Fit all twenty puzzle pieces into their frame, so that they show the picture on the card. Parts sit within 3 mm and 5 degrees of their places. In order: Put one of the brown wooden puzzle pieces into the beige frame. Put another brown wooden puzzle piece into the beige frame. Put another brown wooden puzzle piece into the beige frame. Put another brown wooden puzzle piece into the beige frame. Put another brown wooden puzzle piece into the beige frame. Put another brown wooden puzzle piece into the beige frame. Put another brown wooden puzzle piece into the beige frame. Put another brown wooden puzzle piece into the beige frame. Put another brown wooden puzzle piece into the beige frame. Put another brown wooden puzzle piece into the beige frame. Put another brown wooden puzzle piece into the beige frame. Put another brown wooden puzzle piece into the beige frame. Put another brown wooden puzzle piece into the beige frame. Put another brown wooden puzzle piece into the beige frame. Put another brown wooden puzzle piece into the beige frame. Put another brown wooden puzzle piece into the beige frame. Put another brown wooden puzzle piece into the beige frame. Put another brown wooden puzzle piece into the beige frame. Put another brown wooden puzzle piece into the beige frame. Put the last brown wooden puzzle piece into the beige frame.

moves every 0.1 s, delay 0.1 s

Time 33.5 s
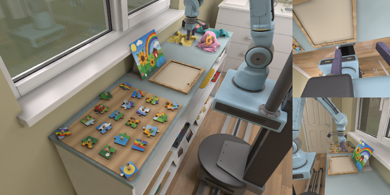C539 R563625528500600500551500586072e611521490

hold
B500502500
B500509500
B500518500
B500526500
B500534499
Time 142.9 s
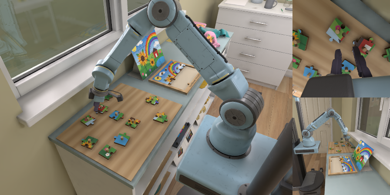C539 R442662420468594493480500598025e517554424

R485510491500506501500
R492510496500502501500
R496508499
R498505500
R499503500
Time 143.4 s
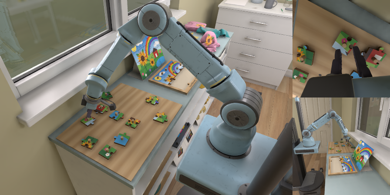C539 R436667417466594495488500599025e509558418

hold
R500500500
hold
R500500500
R499502500
R499504500
R498506500
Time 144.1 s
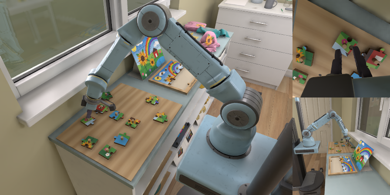C539 R436668416466594495488500599025e508559418

R497507500500501500500
R497509499
R497509499
R498507500
R498504500500500500483
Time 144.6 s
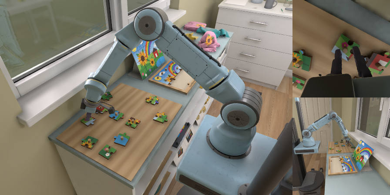C539 R434672416466594496488500599025e506562417

R499501500
R500500501
hold
R500499501
R501496501
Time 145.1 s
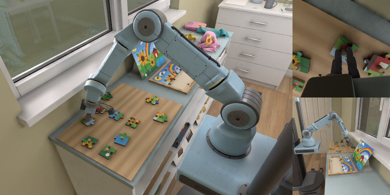C539 R434673417466594496488500599011e505563418

R503493501500500500496
R503492500
R502493500
R502496500
hold
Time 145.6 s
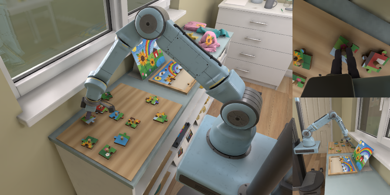C539 R435670417466594496488500599010e507561418

R500500500
hold
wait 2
R502497501
R505492503500501500500
R513487509500506500500
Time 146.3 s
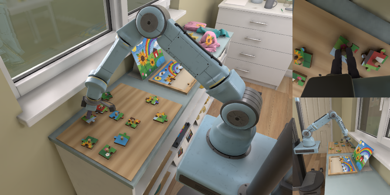C539 R436668417466594496489500599010e508560418

R521484516500511500500
R531485525500517500500
R539488534500523500500
R543493539500528499500
R545497543500530499500
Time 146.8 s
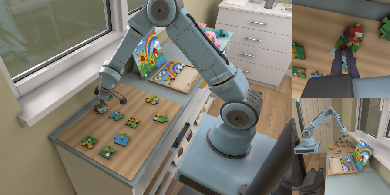C539 R451661430466594506520500598010e516549416

R546500544500531500500
R547500544500532500500
R546500543501531499500
R546501543501531499500
R546500544500531500500
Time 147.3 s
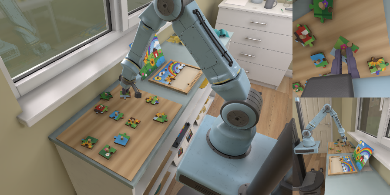C539 R477661454476594524571500570010e522544414

R547500543500531500500
R547500543500531499500
R547500542500531499500
R547500542500531500500
R547500542500531500500
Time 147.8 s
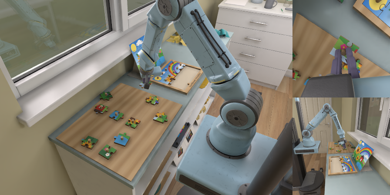C539 R503661477494594533598500518010e524544419

R547500542500531499500
R547500542500531499500
R547501541500531500500
R547500541500531500500
R547500540500531500500e503520527
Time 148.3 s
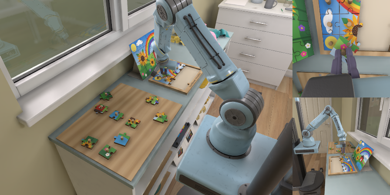C539 R529661500514594531591500460010e525551429

R546500540500531500500e505523529
R547500541500531499500e506527531
R546500540500530499500
R545500538501530500500
R543501537501528500500
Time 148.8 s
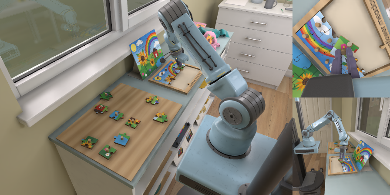C539 R554661522529594518553499415010e528565445

R535503530500523500500
R527505524500518500500
R516508514501511500500
R508512507501506500500
R503513503
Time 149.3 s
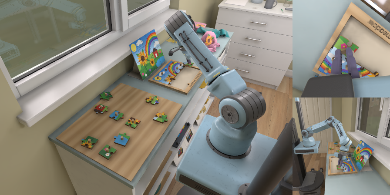C539 R569664535533594507521500402010e535580460

R501512501
R500509499
R500506499
hold
hold
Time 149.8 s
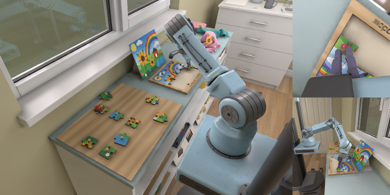C539 R570669535533594507520500402010e536583461

hold
R500499500
R500497501
R500497501
R500499501500499500500
hold
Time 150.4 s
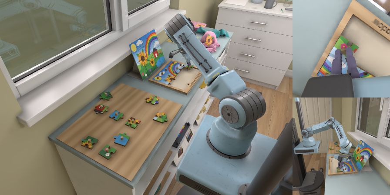C539 R570668536533594507520500402010e536583461

R499501500500498500500
R499502500
R500503500
R500505500
R500505500
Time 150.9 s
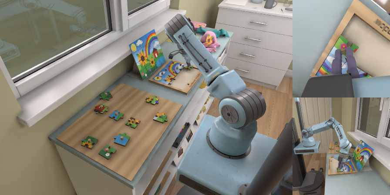C539 R570669536533594508522500403010e536583461

R500504501
R500503501
R500502500
R500501500
hold
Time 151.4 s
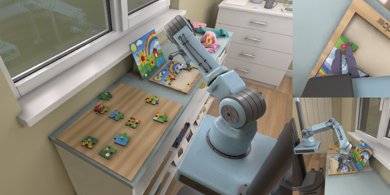C539 R569671536533594508522500403010e536585462

hold
R500499500500500500514
hold
R500498501
R500498501
R500495501
R499492500
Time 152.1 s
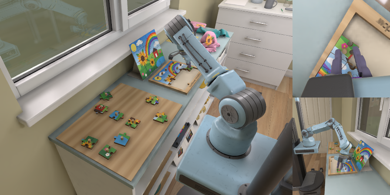C539 R569670536533594508522500403025e536584462

R498487499500499500500
R496484497500497500500
R488484490500493500500
R479486483500487500500
R468491475499480501500
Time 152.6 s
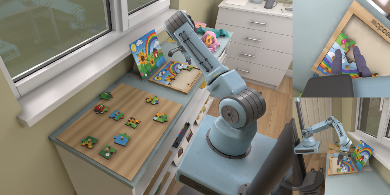C539 R567663534533594510527500404025e535578459

R461497469499476501500
R455499465499473501500
R453499463499471501500
R454500462499471501500
R453501462499471500500
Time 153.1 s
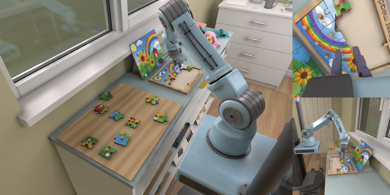C539 R545661517523595522568500427025e527562443

R452500462499470500500
R453500462499471501500
R453500461499471501500
R452500461499471500500
R452500461498471500500
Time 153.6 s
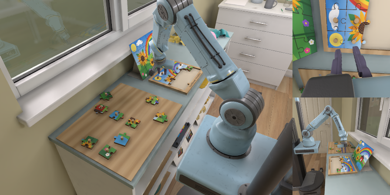C539 R519661496508595530597500474025e525550429

R452500461498471500500
R453500461499471500500
R453500461499470500500
R453500460498470500500
R454500461499471500500
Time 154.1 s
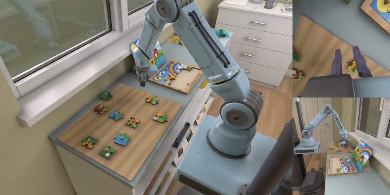C539 R493661475492596527595500530025e523546420

R453500460499471500500
R453500459499471499500
R454500461499471499500
R454501460499471499500
R457502463499473500500
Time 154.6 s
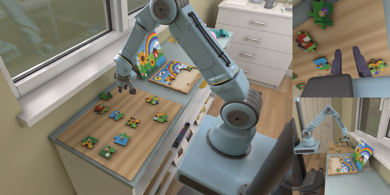C539 R467661453481597517565499576025e519547416

R461503466499476500500
R470506475499482499500
R478509483500487500500
R487511492500493500500
R493510497500498500500
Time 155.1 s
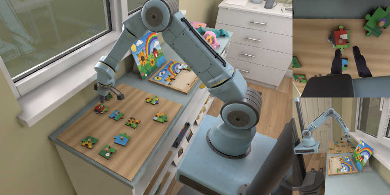C539 R448664437477597507529500596025e512553415

R497508500
R499505501
hold
hold
R500500500
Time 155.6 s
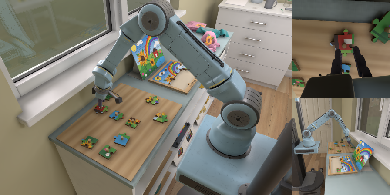C539 R446667436477597507527500596025e510556416

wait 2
R500502500
R499504500
R498506500
R498508500
R498509501
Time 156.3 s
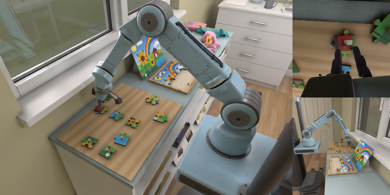C539 R446669436477597507527500596025e509558416

R498509501
R499507500
R499505500500500500483
R500502501
R500500502
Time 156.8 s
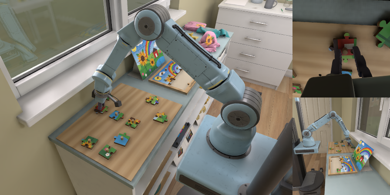C539 R445673436477597507527500596023e507561417

hold
R500499501
R501496500
R502493499500500500496
R502492499
